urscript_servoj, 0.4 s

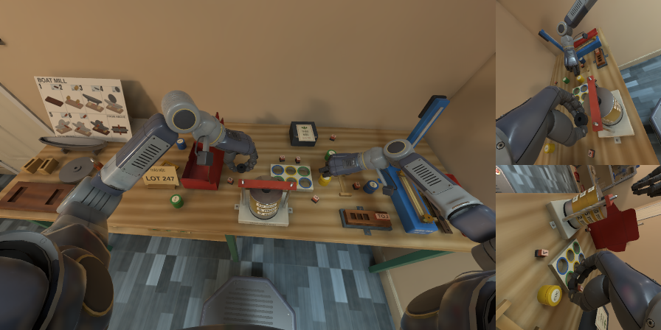R joints 60 66 -93 64 114 -62 -119, 551 -280 108, 44 8 -90, -18 98 1, 19, tips 16 28 124, 24 63 125, 7 62 124, -10 43 55, -22 42 51. L joints 37 59 -63 107 73 -85 -14, 430 47 273, 0 0 -100, -34 94 0, 19, tips 14 -29 124, 23 -64 125, 6 -62 125, -10 -43 56, -22 -42 51. Torso joints 639. Base. Camera 109 2 712, 60 5 -80, 8 -100 0
servoj([1.0477, 1.1573, -1.6201, 1.1186, 1.9956, -1.0825, -2.0706]) # right
rq_move(205) # right
set_thumb([0.016, 0.028, 0.124]) # right
set_index([0.024, 0.063, 0.125]) # right
set_middle([0.007, 0.062, 0.124]) # right
set_ring([-0.010, 0.043, 0.055]) # right
set_little([-0.022, 0.042, 0.051]) # right
servoj([0.6536, 1.0332, -1.1060, 1.8632, 1.2784, -1.4841, -0.2361]) # left
rq_move(204) # left
set_thumb([0.014, -0.029, 0.124]) # left
set_index([0.023, -0.064, 0.125]) # left
set_middle([0.006, -0.062, 0.125]) # left
set_ring([-0.010, -0.043, 0.056]) # left
set_little([-0.022, -0.042, 0.051]) # left
set_torso([0.639])
set_base([0.000, 0.000, 0.0000])

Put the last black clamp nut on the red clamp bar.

servoj([1.0485, 1.1574, -1.6201, 1.1183, 1.9961, -1.0833, -2.0719]) # right
rq_move(246) # right
set_thumb([0.019, 0.046, 0.119]) # right
set_index([0.022, 0.050, 0.121]) # right
set_middle([0.006, 0.056, 0.122]) # right
set_ring([-0.010, 0.043, 0.056]) # right
servoj([0.6527, 1.0336, -1.1060, 1.8636, 1.2778, -1.4845, -0.2343]) # left
rq_move(244) # left
set_thumb([0.016, -0.056, 0.114]) # left
set_index([0.021, -0.049, 0.120]) # left
set_middle([0.005, -0.048, 0.118]) # left
set_little([-0.021, -0.041, 0.051]) # left
set_base([0.000, 0.000, 0.0002])
